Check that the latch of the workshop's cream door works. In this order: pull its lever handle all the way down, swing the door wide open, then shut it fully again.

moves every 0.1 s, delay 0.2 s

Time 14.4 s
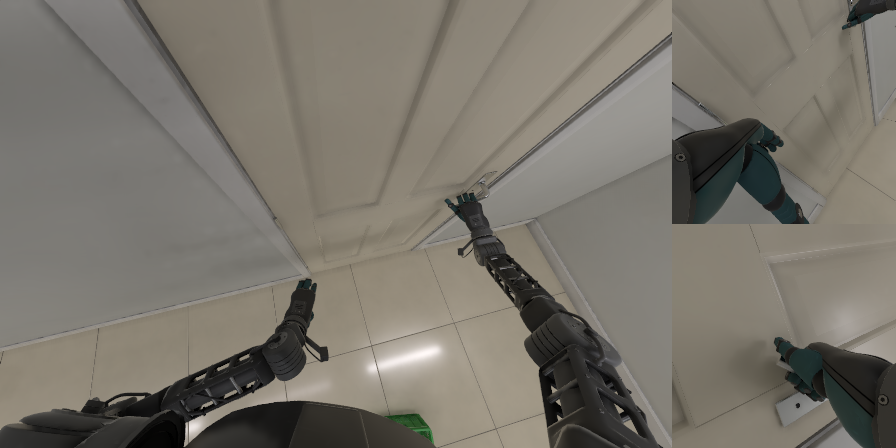C569 R619690345526550582447436556000t565596579i522552579m505551574r488548571e604619230 L474681251499600500489500401096t515512623i521394624m504394625r487393622e387632192

R506503505503501491500i500499498m500500498
R504502504502501494500m500500498
Rr500500499
Ri500500499
Rm500500499
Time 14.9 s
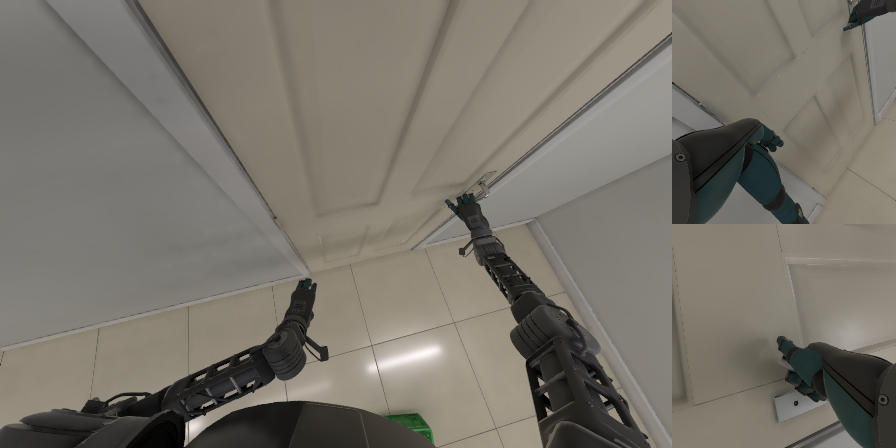C569 R621691346532543585438442553000t562599577i522550577m505550571r488548569e599620234 L474681251499600500489500401096t515512623i521394624m504394625r487393622e387632192

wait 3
L501499502
hold
hold
L501500502
hold
hold
R504501497500503499500
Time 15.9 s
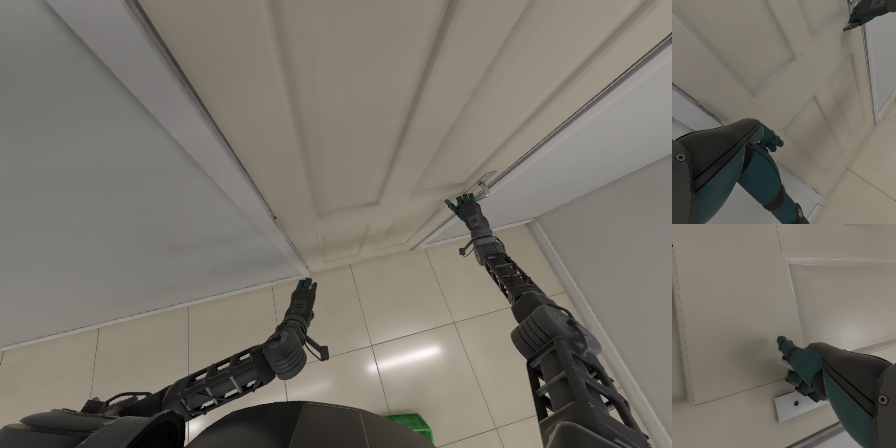C569 R621691346532543584438442553000t562599576i522550576m505550570r488549568e600620234 L474681252499600500489500401096t515512623i521394624m504394625r487393622e387632192

R504501489500505501500
R505500476500506504500e523497471
R504499463500507506500
R502497451499508508500m500500501r500500501
R499495445499508511500
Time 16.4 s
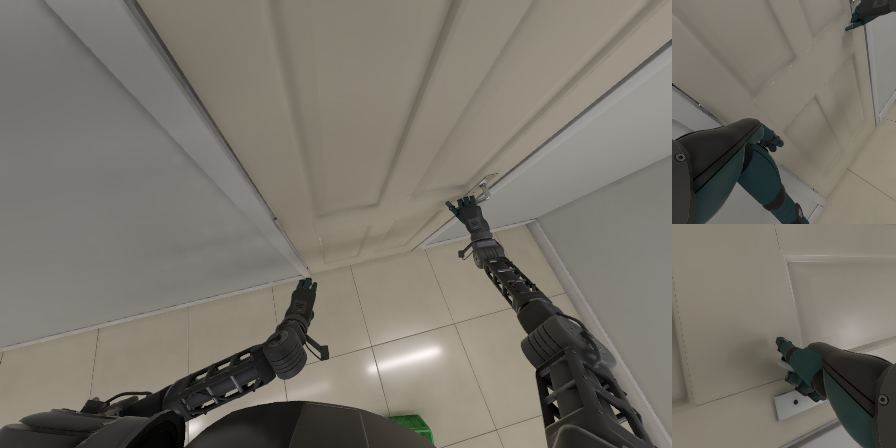C568 R621691342534545582443441556000t563598578i522550576m505550570r488549569e605620227 L474681252499600500489500401096t515512623i521394624m504394625r487393622e387632192

R496493443499509515500m500500499r500500499
R493491443500509517500m500500501r500500501e522481454
R491490444500509518500e519478461
R490490446500509518500m500500501r500500501e516477466
R489490448501509518500e514476472
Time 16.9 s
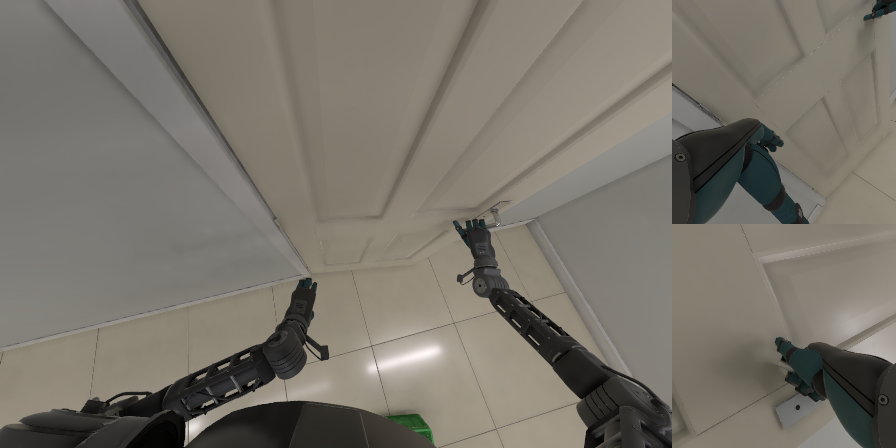C569 R620689316536555576465433565000t563597579i522550576m505550571r488549570e618613202 L475681252499600500489500401096t515512623i521394624m504394625r487393622e387632192

R488489449501509518500
R486489448502510518500
R485489446502510517500i500500499m500500498r500500497
R484490445502510516500
R483491445502510514500
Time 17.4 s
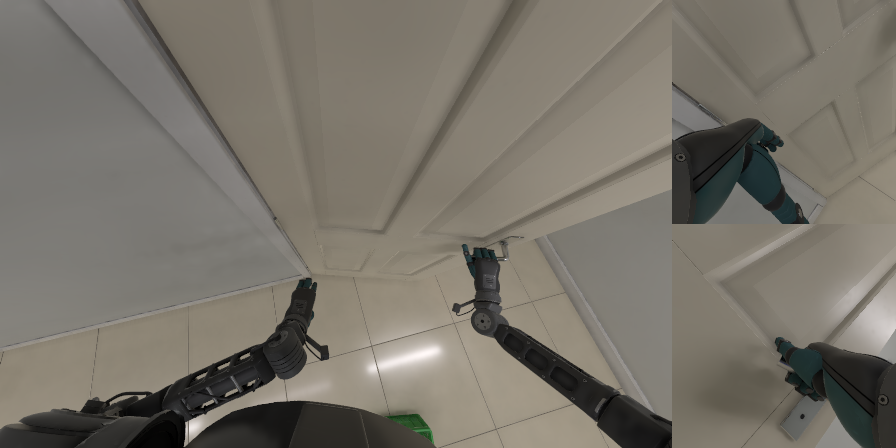C569 R613684289528564571499426567000t563597579i522550577m505549572r488549571e626601188 L475681252499600500489500401096t515512623i521394624m504394625r487393622e387632192

R482494445502510508500i500500499
R482496445502511503500m500500499
R480496446501511501500t498501500
R479497446500511500500i500501498
R478497448500511500500
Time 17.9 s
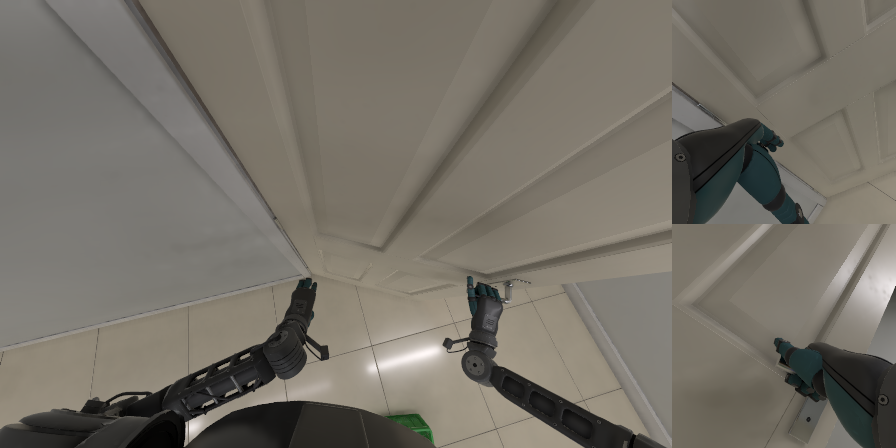C569 R604682261528567569525426562000t564596580i522548577m505549570r488549569e627595180 L475681252499600500489500401096t515512623i521394624m504394625r487393622e387632192

R477497451500510500500i500501498
R478497457500509500500
R481497464499508500500e490510488 L501500500
R486497475499506501500i501501498
R491497484499504501500
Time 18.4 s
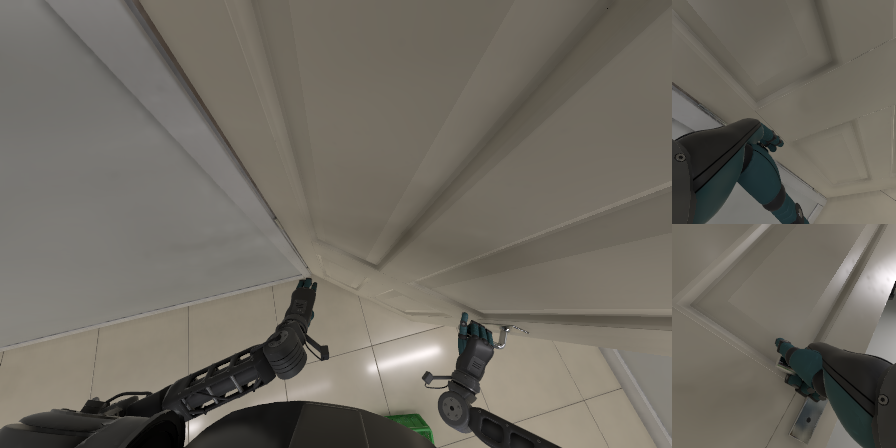C569 R593682235540566564535425556000t562597580i522548576m505548569r488548568e622601171 L474681252499600500489500401096t515512623i521394624m504394625r487393622e387632192

R496497493
Ri500501498
R501497500
hold
Rt500499500
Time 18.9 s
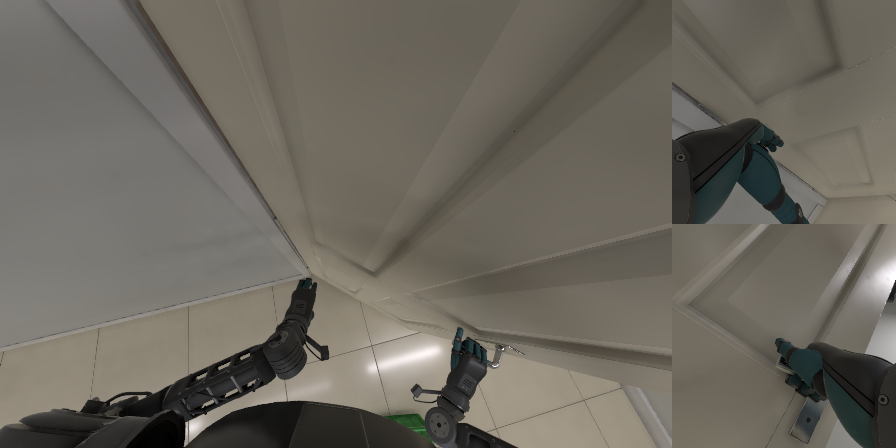C569 R588682227543566561539425554000t562597580i522547576m505548569r488548568e619604168 L475681252499600500489500401096t515512623i521394624m504394625r487393622e387632192

R501497500
Rt501499500
R502497501 B500501499
R502497502499499500500 B499502498
R502497503 B499502497
R503497502499499501500 B499503496
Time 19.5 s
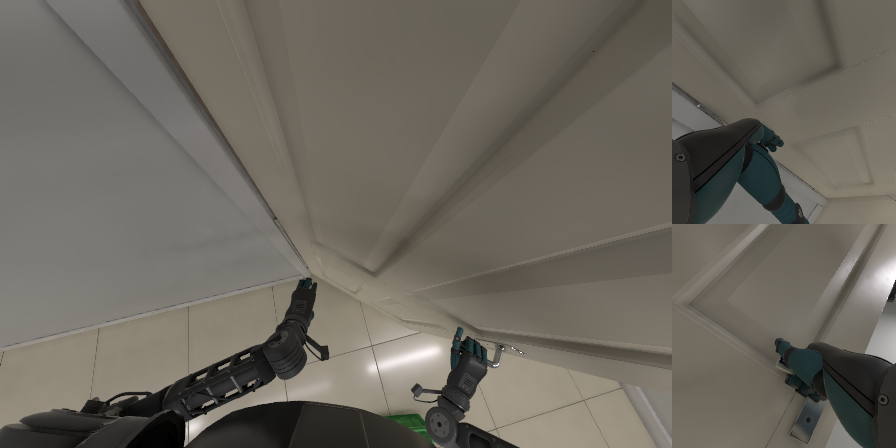C569 R589682227543566561539425554000t563596580i522547575m505548569r488548568e619604168 L475681252499600500489500401096t515512623i521394624m504394625r487393622e387632192

R503497503499499501500 B499504496
R504497504 B498505495
R504497504499499501500 B498505494
R504497505499499501500 B498505493
R505497506499498501500 B498506493
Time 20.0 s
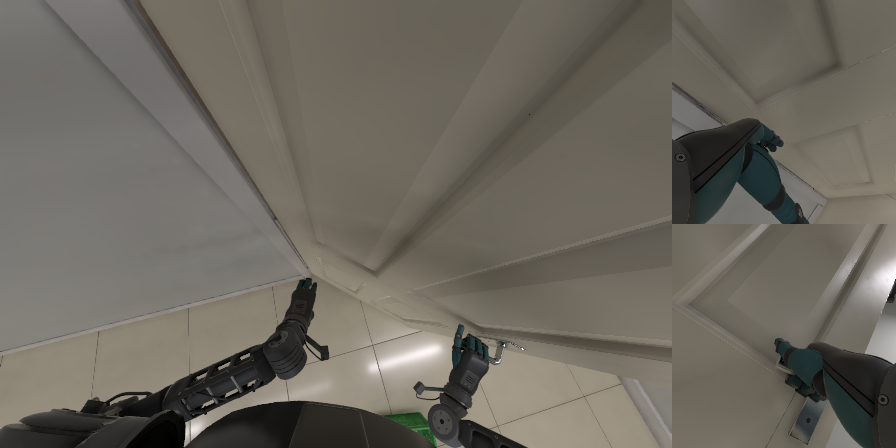C569 R590682229543566562537425554000t563596580i522547575m505548569r488548568e620603169 L475681252499600500489500401096t515512623i521394624m504394625r487393622e387632192

R506497506 B497507493
R506497507499498500500 B497508492
R506497508499498500500 B497508491
R507497509499498501500 B496509490
R507497510499498501500 B496509490
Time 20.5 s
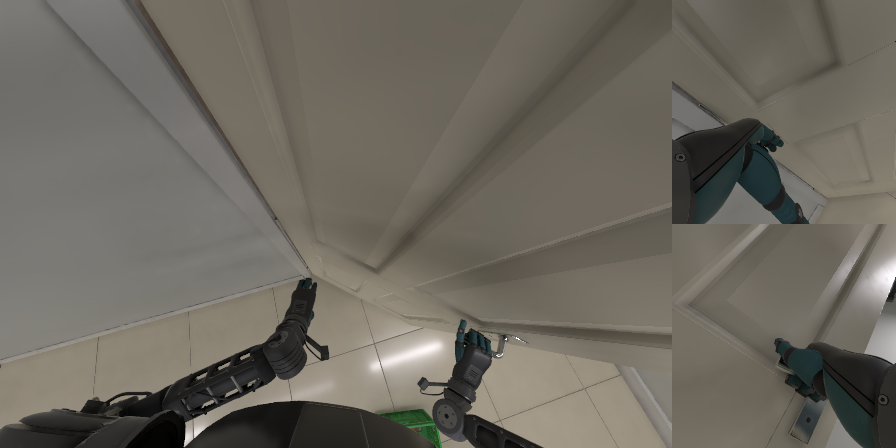C569 R593682233541566563536425555000t563596580i522547575m505548569r488548568e621602170 L475681252499600500489500401096t515512623i521394624m504394625r487393622e387632192

R507497510499498500500 B496510489
R507497511499498500500 B496510489
R508497512499497501500 B495511488
R508497513499497501500 B495511488
R508497513499497500500 B495512487
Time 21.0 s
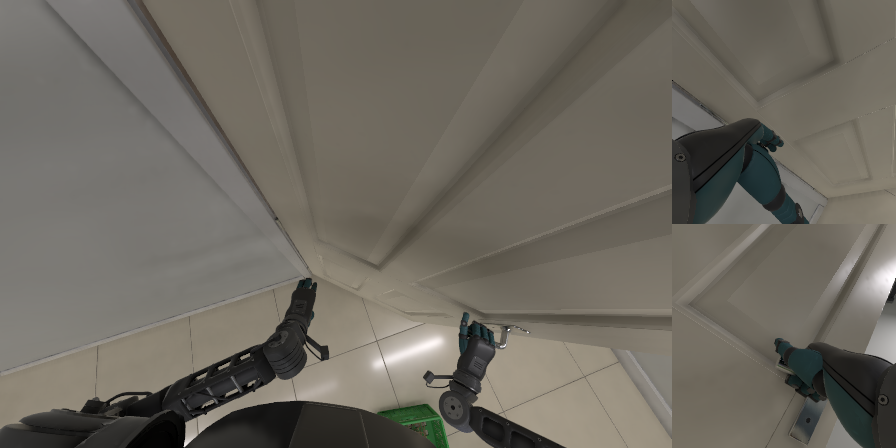C569 R596682238539566564534425556000t563596580i522547575m505548569r488548568e623600173 L475681252499600500489500401096t515512623i521394624m504394625r487393622e387632192

R508497514499498500500 B494512487
R508498516499497501500 B493512486
R508498515498497501500 B494513485
R508498516498497500500 B494514485
R508497518499497500500 B493514485
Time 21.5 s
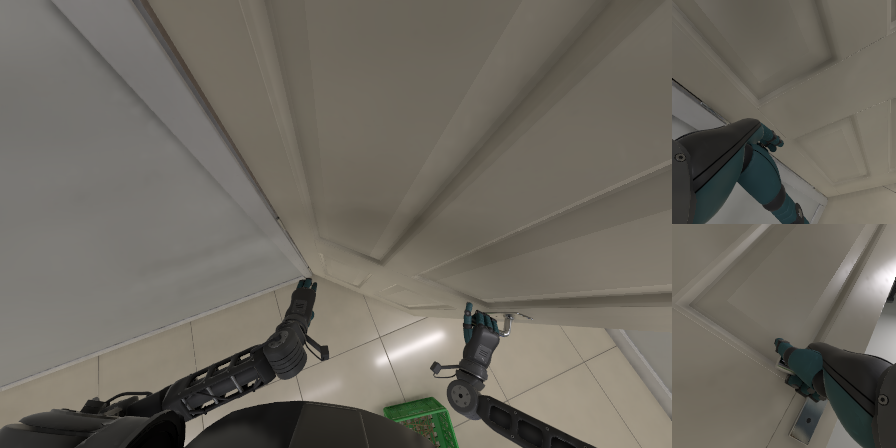C569 R600682245535566566531425558000t563596580i522547575m505548569r488548568e625598176 L475681252499600500489500401096t515512623i521394624m504394625r487393622e387632192

R508497518499497500500 B492513484
R507498519499497500500 B492514484
R508497519499497500500 B492514483
R508498520499497500500 B492515483
R508498521499497501500 B491515483
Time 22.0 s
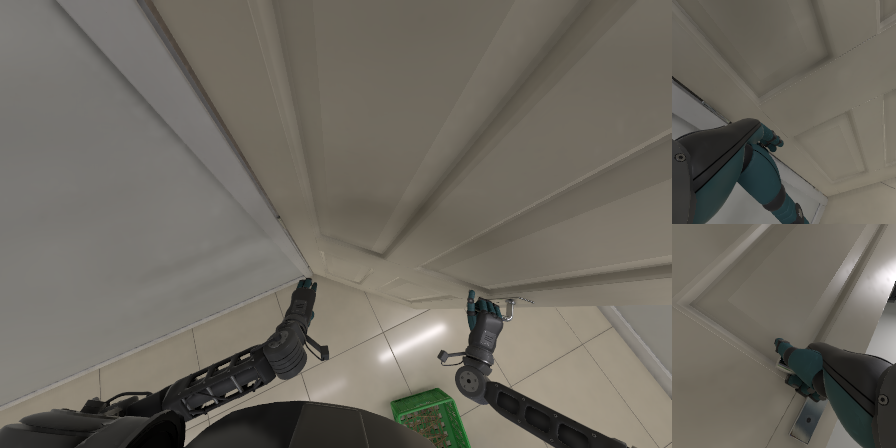C569 R604682254532566568528425560000t563596580i522547575m505548569r488549568e626596179 L475681252499600500489500401096t515512623i521394624m504394625r487393622e387632192

R507497522499497500500 B490515483
R507498522499496500500 B490515483
R506498522499496500500 B491515482
R506498524499496500500 B490515482
R506498525499497500500 B489515482
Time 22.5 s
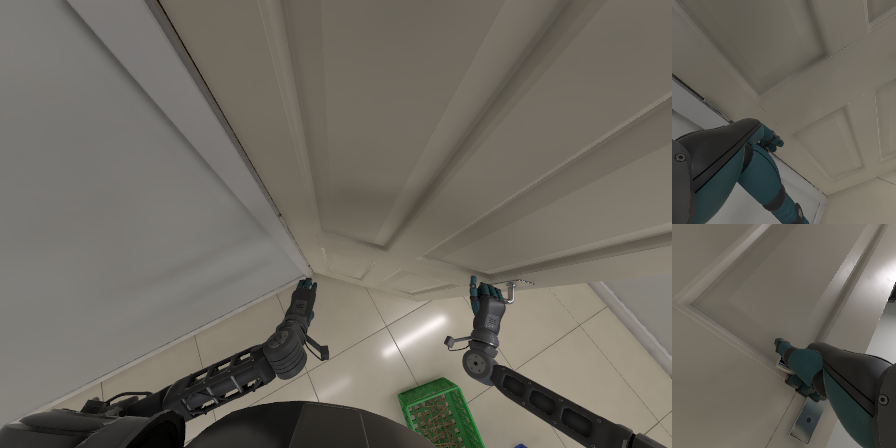C569 R608682265528566569524425562000t563596580i522547575m505548569r488549568e627595181 L475681252499600500489500401096t515512623i521394624m504394625r487393622e387632192

R506498524499497500500 B489516482
R505498525499496500500 B490516481
R504498526499496500500 B489515481
R503498526499496500500 B488514481
R503498526499497500500 B488515482
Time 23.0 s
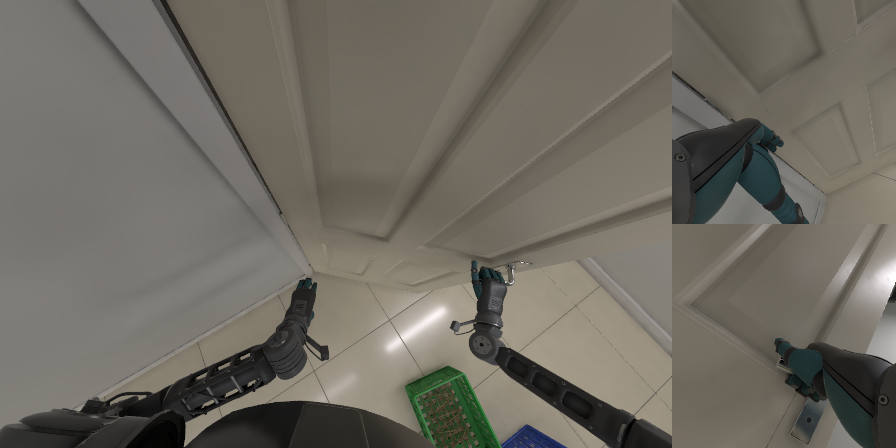C569 R611682277523567571520425563000t563596580i522547575m505548569r488549568e627596184 L475681252499600500489500401096t515512623i521394624m504394625r487393622e387632192

R503498526500497500500 B488515481
R502498527500497500500 B488515481
R502498526499496500500 B488514481
R502498527499496500500 B488514482
R501498527499496499500 B488514482
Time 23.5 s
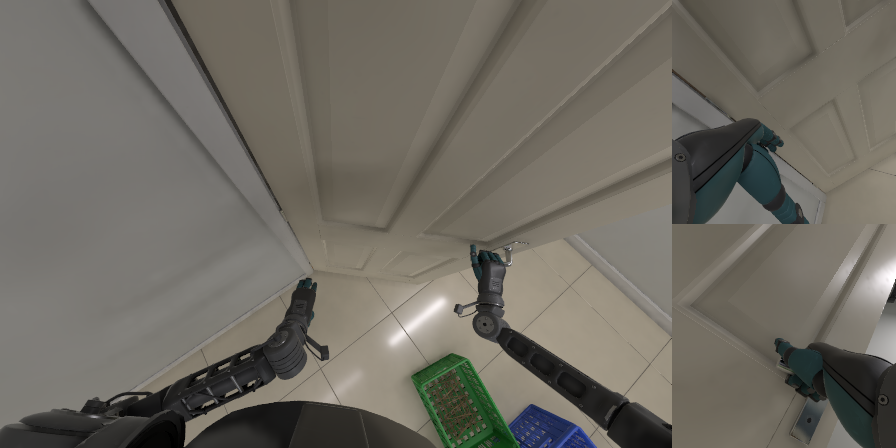C569 R613682291518566573516425564000t563596580i522547575m505548569r488549568e626600187 L475681252499600500489500401096t515512623i521394624m504394625r487393622e387632192

R500498527499497499500 B487514482
R500498527499497500500 B487513482
R499498526499497500500 B487513482
R499498527500497500500e497507514 B488513482
R499498527500497500500 B488513483
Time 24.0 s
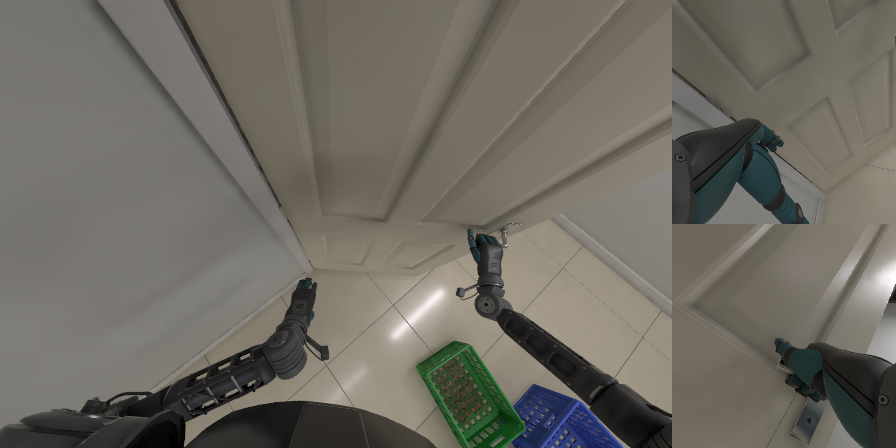C569 R614682304513567573512425566000t563596580i522547575m505548569r488549568e624605192 L475681252499600500489500401096t515512623i521394624m504394625r487393622e387632192

R498498527499497500500 B488512483
R497498526499497500500 B487511483
R496498525499497499500 B487511483
R497498524500497499500 B488511484
R496498525500497500500 B489510485
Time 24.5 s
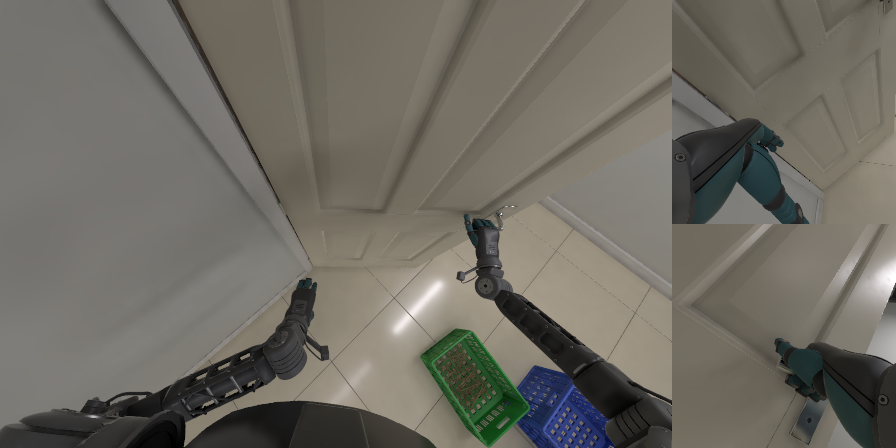C569 R614681317509567574508425566000t563596580i522547575m505548569r488549568e621609199 L475681252499600500489500401096t515512623i521394624m504394625r487393622e387632192

R496498525499497500500 B489510485
R495498524499497500500 B488510485
R495498523 B488509485
R495498522499498500500 B489508486
R495498521499498499500m500500499 B490508487
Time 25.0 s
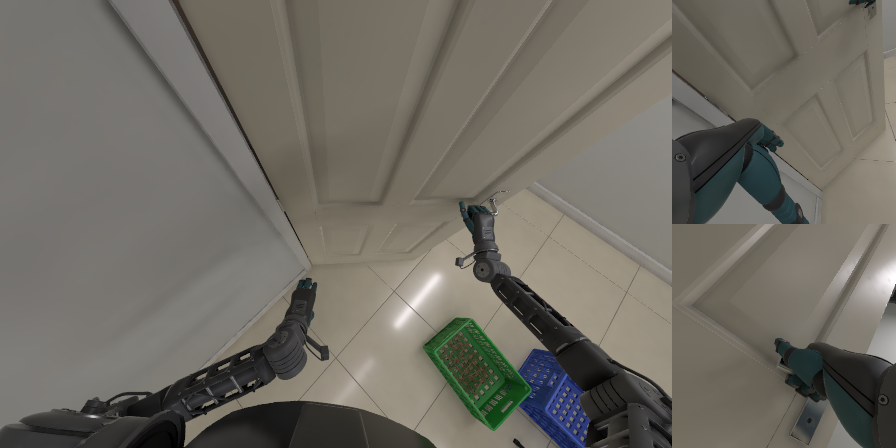C569 R612681329504567575504425566000t563596580i522547575m505548569r488549568e618613207 L475681252499600500489500401096t515512623i521394624m504394625r487393622e387632192

R495498522500498499500 B490508487
R495498521500498500500 B490508487
R495498519499498500500 B491507488
R495498518499498500500 B491506489
R495498517499498500500 B491506490
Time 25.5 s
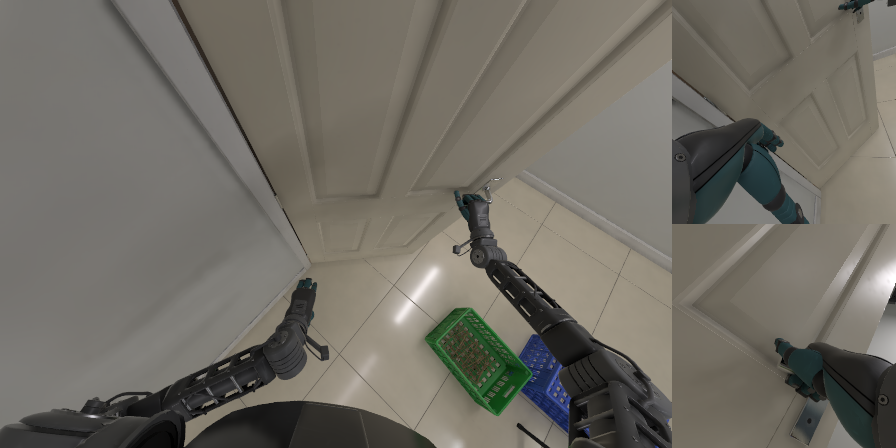C569 R610681340501566575501425566000t563596580i522547575m505548569r488549568e614616216 L475681252499600500489500401096t515512623i521394624m504394625r487393622e387632192

R495498517500498500500 B492506490
R494498516 B492505490
R494498515499499499500 B493504491
R495498513499499499500 B493505492
R495498513 B494505492
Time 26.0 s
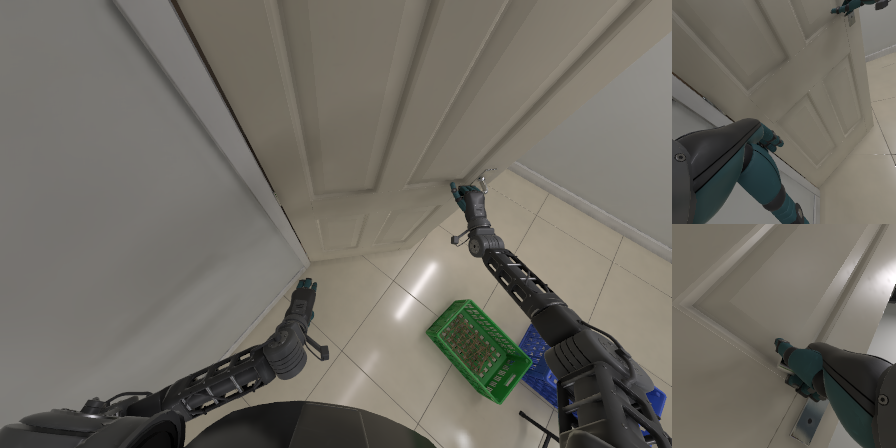C569 R608681348498566575499425566000t563596580i522547575m505548569r488549568e610616224 L475681252499600500489500401096t515512623i521394624m504394625r487393622e387632192

R495498513500499500500 B494504493
R495498511499498500500 B495503494
R496498509 B496502495
R496498509 B496502495
R497498508500500499500 B497502496
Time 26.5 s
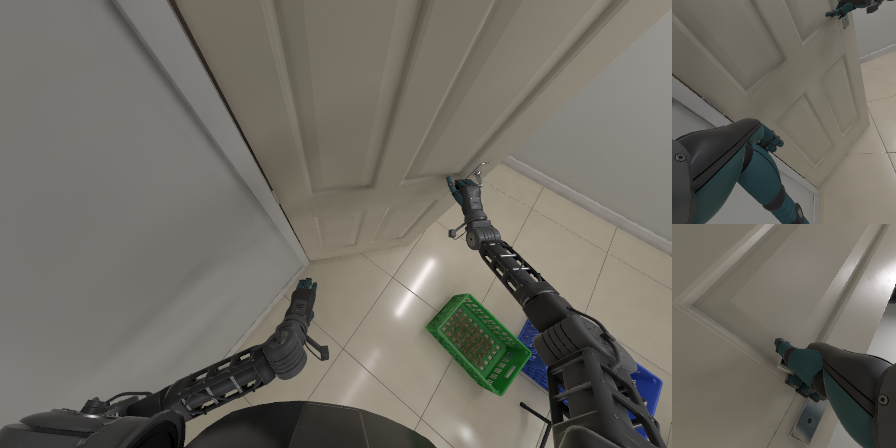C569 R606681354496567575497425567000t563596580i522547575m505548569r488549568e607616230 L475681252499600500489500401096t515512623i521394624m504394625r487393622e387632192

R497498506 B497502496
R497498505 B498502497
R498498504499500500500
R498498503 B499500499
hold
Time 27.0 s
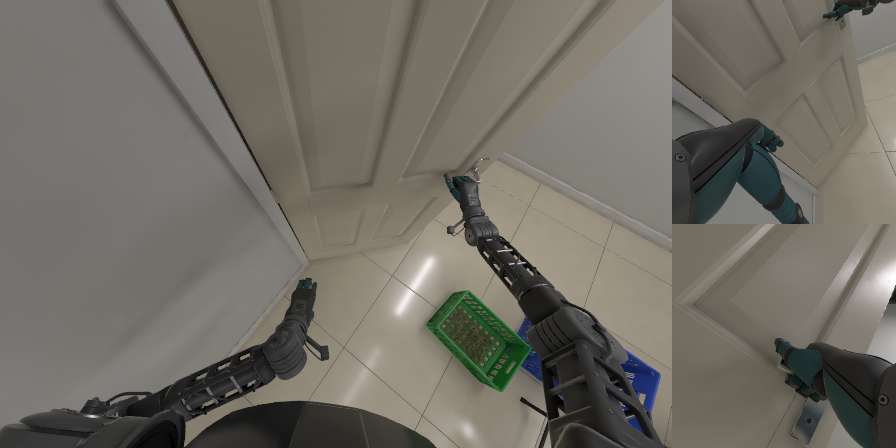C569 R605681357496566575496425566000t563596580i522547575m505548569r488549568e605616233 L475681252499600500489500401096t515512623i521394624m504394625r487393622e387632192

hold
R499498501500500500500
hold
hold
hold
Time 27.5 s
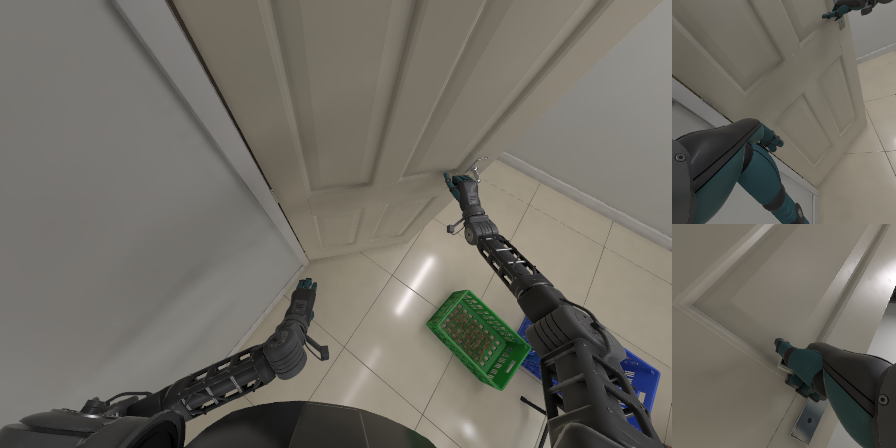C569 R605681358495567574496425567000t563596580i522547575m505548569r488549568e604616234 L475681252499600500489500401096t515512623i521394624m504394625r487393622e387632192

R501500494500501500500
R501499486500503500500
R502499474500505500500i500500499
R503499463500506500500
R502499452500508500500
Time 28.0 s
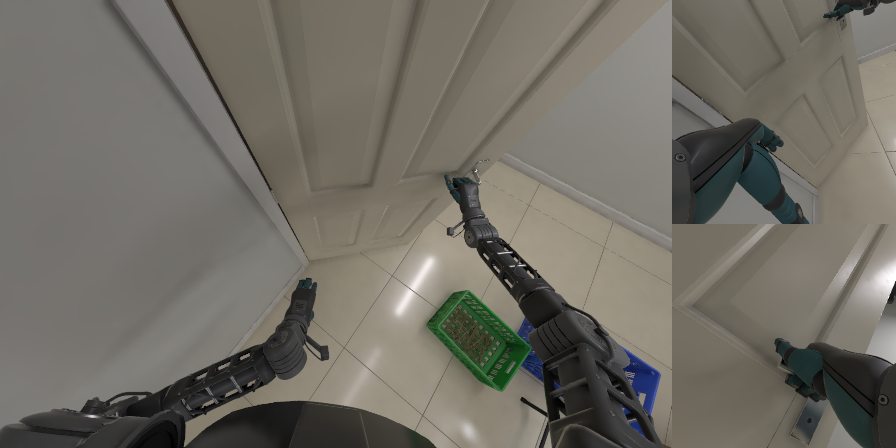C569 R605681355497566575498425566000t563596580i522547575m505548569r488549569e605617231 L475681252499600500489500401096t515512623i521394624m504394625r487393622e387632192

R501498445499510499500e517504442
R499497441499511499500e516499442
R497497439500511499500e514494447
R495496440500511500500e512490452
R493496441500511500500e510487458
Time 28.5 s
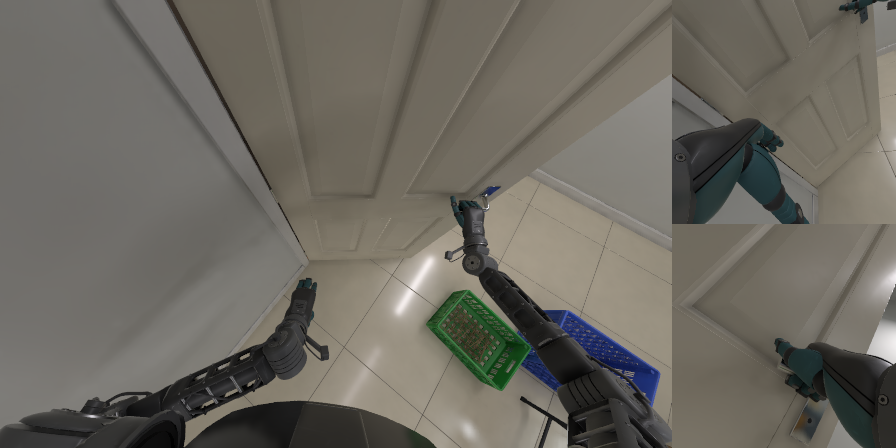C569 R606681330508567574508426566000t563596580i522546575m505548569r488549569e613619207 L475681252499600500489500401096t515512623i521394624m504394625r487393622e387632192

R491496442500511500500e508486463
R488496442500512499500i500501498e506487467
R486496442499512499500
R484496442499511500500
R482496443499511500500
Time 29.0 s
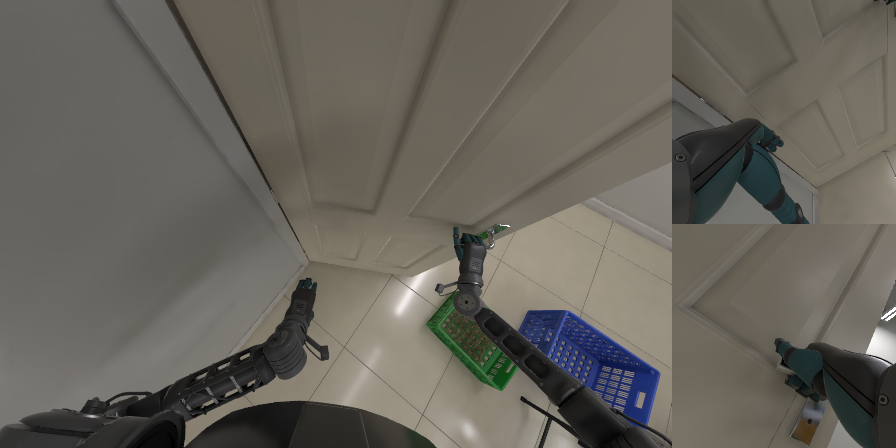C569 R602682300522566572520425563000t563596580i522546575m505548569r488548569e617614187 L475681252499600500489500401096t515512623i521394624m504394625r487393622e387632192

R480496444499511500500
R478496445499511500500
R476496446499511500500
R474496447500512500500e487504476
R472496448499511500500
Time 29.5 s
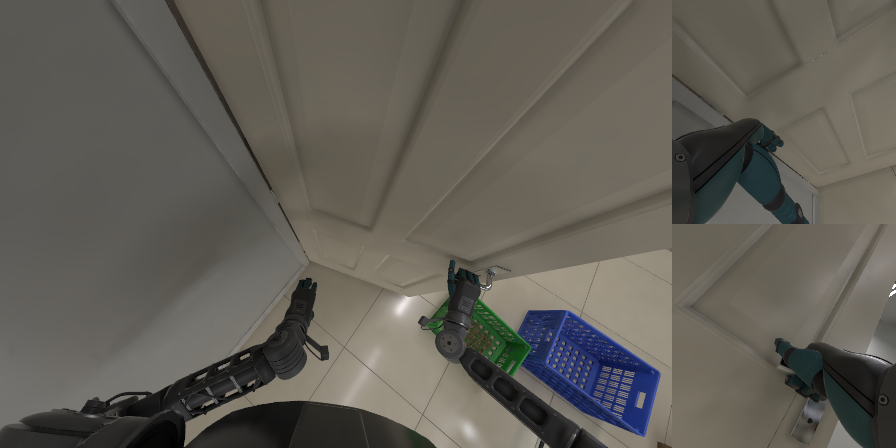C569 R592682272534567566531426559000t563596580i522546574m505548569r488548569e616611173 L475681252499600500489500401096t515512623i521394624m504394625r487393622e387632192

R470496449499511500500
R468496450499511500500i500501498
R467496452499511500500
R467496455499510500500
R470496462499509500500e474508481
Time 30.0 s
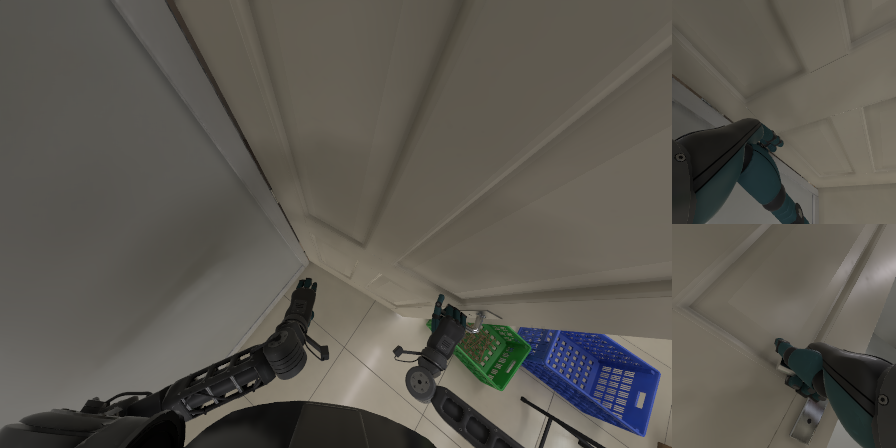C569 R578682246546566559541425552000t563596580i522545574m505548569r488548569e606616161 L475681252499600500489500401096t515512623i521394624m504394625r487393622e387632192

R474496469499508501500e477507485
R481496478498506501500i500501498e483504489
R486496485498504501500m500501499
R493496493
R498496498
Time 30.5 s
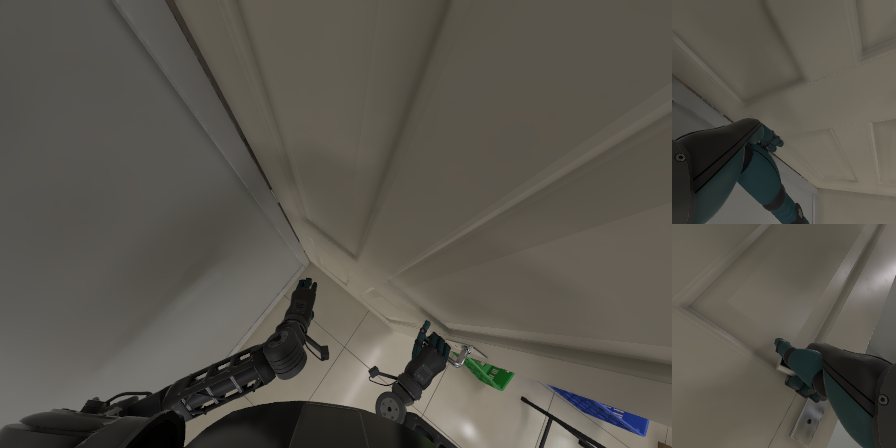C569 R564681229554566553548425546000t563596580i522545573m505547568r488548568e593620152 L474681252499600500489500401096t515512623i521394624m504394625r487393622e387632192

Rm500501500
hold
hold
R504496504498499501500
R509496510498498501500
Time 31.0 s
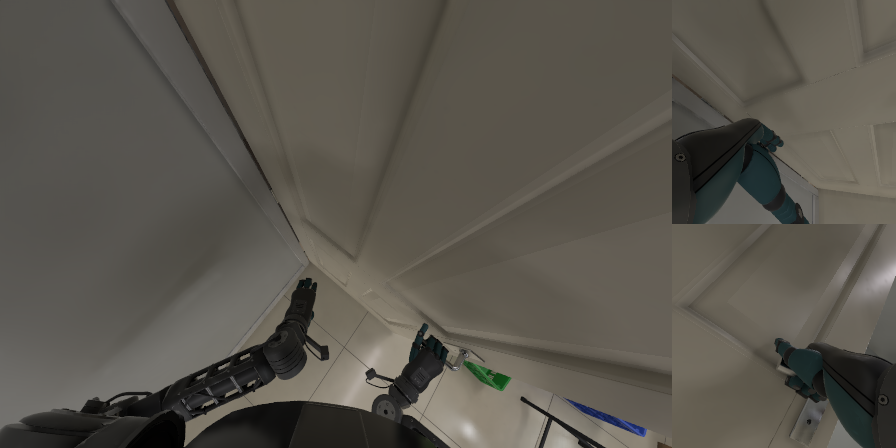C569 R563682228554566552548425545000t563596580i522545573m505547568r488548568e591621151 L475681252499600500489500401096t515512623i521394624m504394625r487393622e387632192

R517496520499496501500i501501498
R524496528499494501500m500501499
R530496536499491501500
R533496543498490501500
R534496548498490501500e534486526
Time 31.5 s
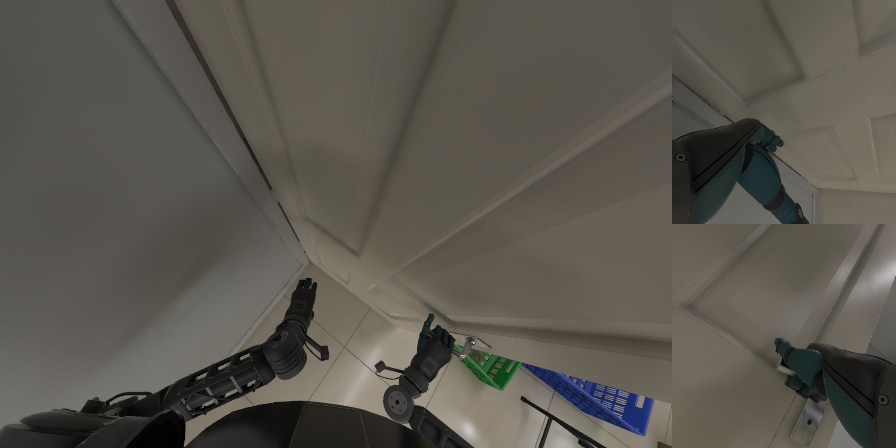C569 R570681236551566556545424548000t563596580i522544573m505546567r488548568e596619154 L474681252499600500489500401096t515512623i521394624m504394625r487393622e387632192

R533496550498489501500
R531496551498489501500r500500499
R529497551498489501500
R527497552499489500500
R525497553499489500500
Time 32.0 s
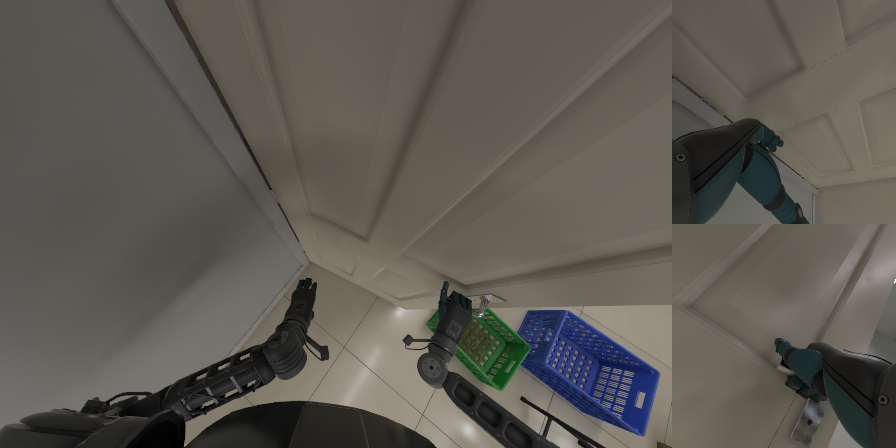C569 R587682260540566564536425556000t563596580i522544573m505547567r488548568e610614166 L475681252499600500489500401096t515512623i521394624m504394625r487393622e387632192

R523497554498490500500
R521497555498490501500
R519497556498490501500e508499527
R517497557499489500500e506502528
R515497558499489500500e502505529
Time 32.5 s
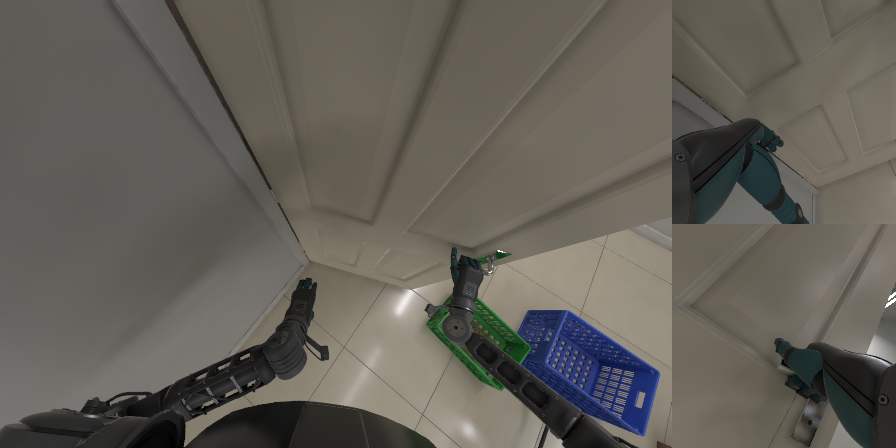C569 R598682288527566570525425561000t563596580i522544572m505547567r488547567e617612178 L475681252499600500489500401096t515512623i521394624m504394625r487393622e387632192

R513497558499490500500e498508530
R510497558498490500500
R508497558498490500500
R506497559499490500500
R504498559499490500500
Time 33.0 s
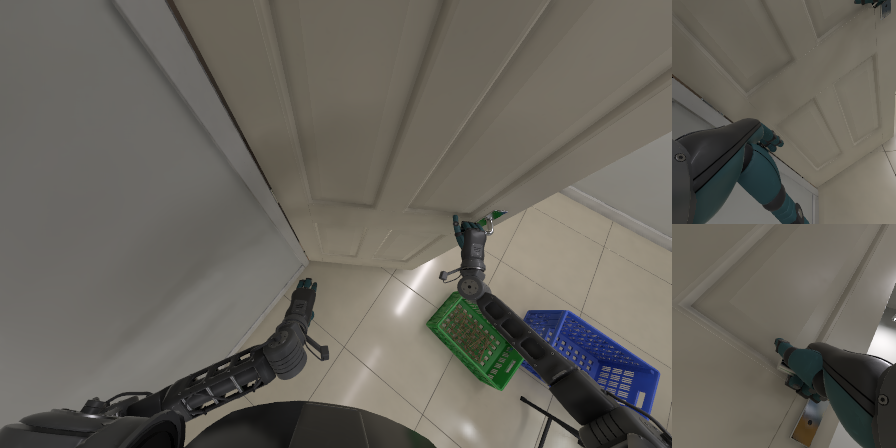C569 R605681317514566574513425565000t563596580i522544572m505547567r488547567e616616193 L475681252499600500489500401096t515512623i521394624m504394625r487393622e387632192

R502498559499490500500
R500498556499490500500
R498499550499491500500
R498499541499493500500
R498499530499495499500
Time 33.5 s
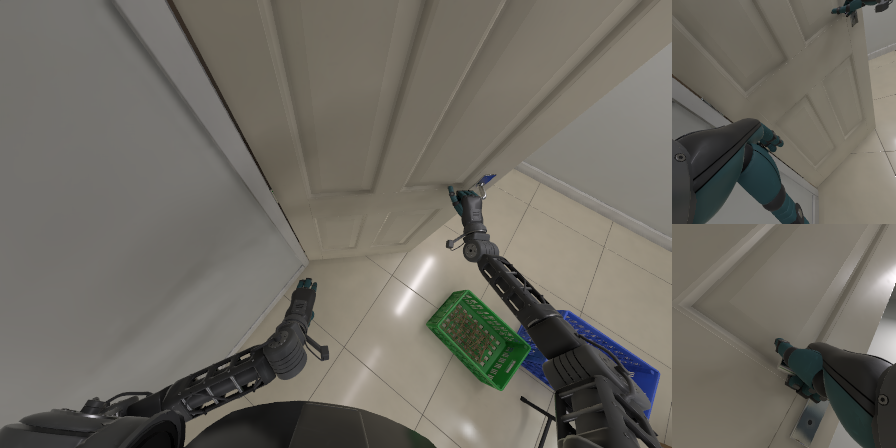C569 R606681346500566575501425566000t563596580i522545572m505547567r488547567e610619217 L475681252499600500489500401096t515512623i521394624m504394625r487393622e387632192

R498499520499497499500
R499497509
R500497502499500500500
hold
hold
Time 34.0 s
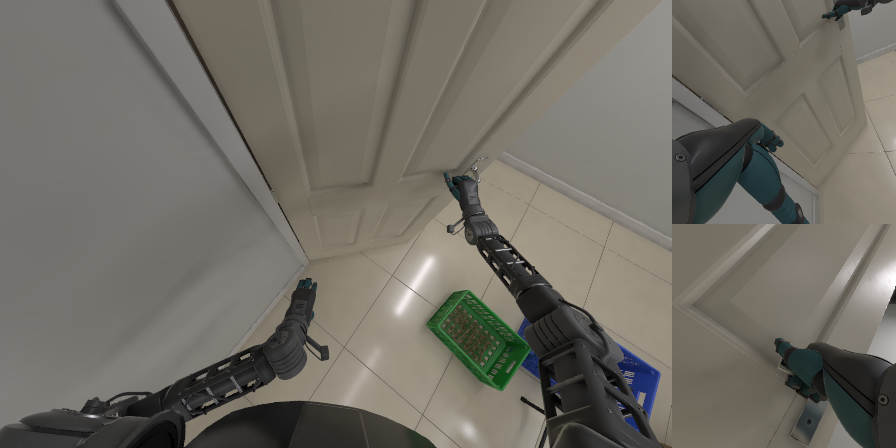C569 R605681358496567574496425567000t563596580i523545572m505547567r488548568e604617233 L475681252499600500489500401096t515512623i521394624m504394625r487393622e387632192

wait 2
R501497500
R501497499 B501500501
R502497497 B502499502
R502497496 B503498503
R502497496499501500500 B503498503
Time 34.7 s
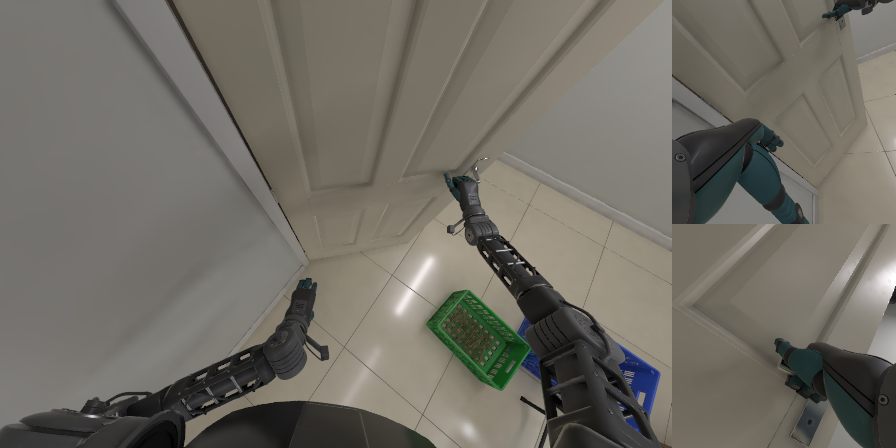C569 R605681357495566575496425566000t563596580i523545572m505547567r488547568e604617233 L475681252499600500489500401096t515512623i521394624m504394625r487393622e387632192

R503497495 B503498504
R503497494 B503498504
R504497492499502499500 B504498505
R503497492 B505497506
R503497491 B506496506
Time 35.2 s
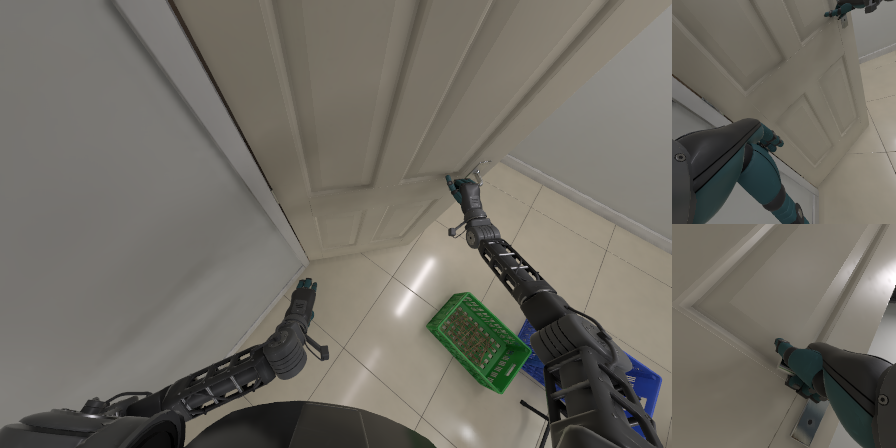C569 R606681354496567575497425566000t563596580i522545572m505547567r488547568e606617230 L475681252499600500489500401096t515512623i521394624m504394625r487393622e387632192

R504497490500501500500e508498490 B506496507
R504497489500502500500e509499488 B506496507
R504497488499502500500 B507496508
R504497487499502499500 B508495508
R504497486499502499500 B508495509
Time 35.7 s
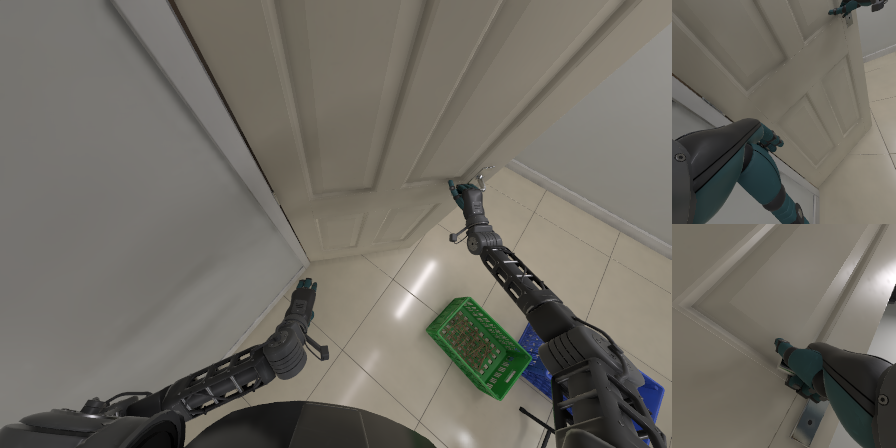C569 R607681349498566575499425566000t563596580i522545572m505547567r488547568e609617224 L475681252499600500489500401096t515512623i521394624m504394625r487393622e387632192

R505497485499502500500 B508494510
R505497484499502500500 B508494511
R505497483499502500500 B509494511
R504497483499503499500 B510494511
R504497482499503500500 B510493511
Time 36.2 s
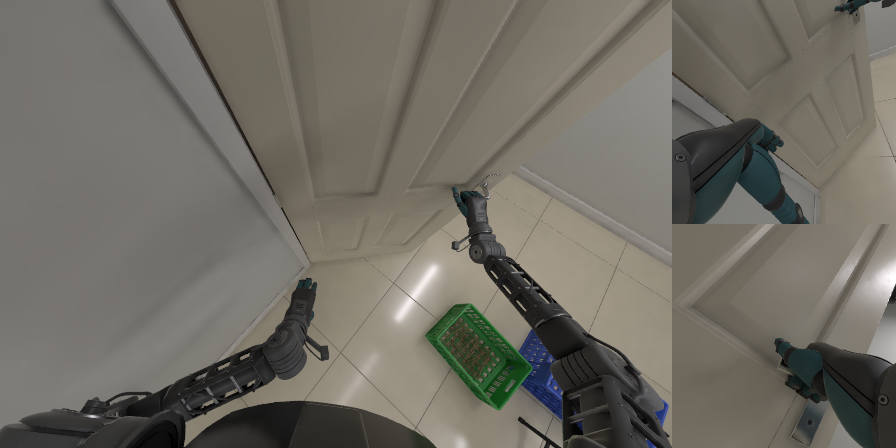C569 R609681342500566575501425566000t563596580i522545572m505547567r488547568e613617216 L475681252499600500489500401096t515512623i521394624m504394625r487393622e387632192

R504497481499503500500 B510492512
R504497480 B511492513
R504497480499503499500 B511492513
R503497480 B511491513
R503497479499503500500e508492484 B511491514
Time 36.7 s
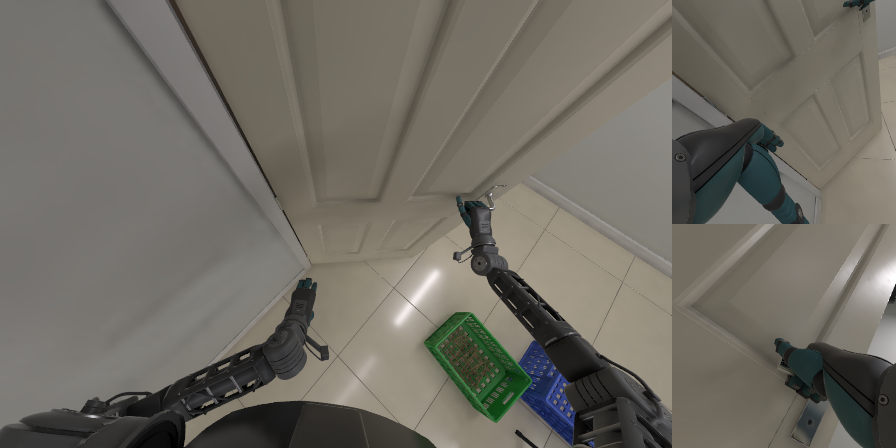C569 R611681332503566575504425566000t563596580i522545572m505547567r488547568e616616207 L475681252499600500489500401096t515512623i521394624m504394625r487393622e387632192

R503497477499503500500e509490484 B512491515
R503497478499503500500 B512490515
R502497477499503500500 B513489515
R502497476499503500500 B513489515
R502497476499504500500 B513489515
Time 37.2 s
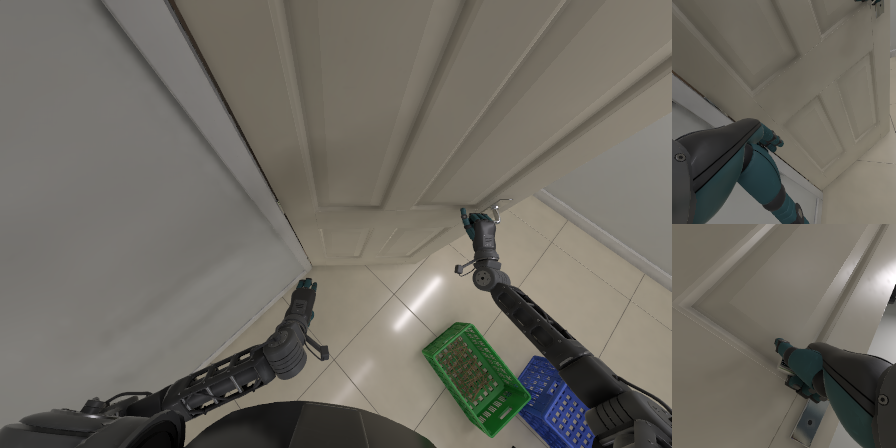C569 R612681321507566575507425566000t563596580i522544572m505547567r488547568e619613199 L474681252499600500489500401096t515512623i521394624m504394625r487393622e387632192

R502497476499504500500 B512489516
R501497475499504500500 B513489516
R501497475499503500500 B513488516
R500497475499503500500 B513487516
R500497475498503500500 B513487517
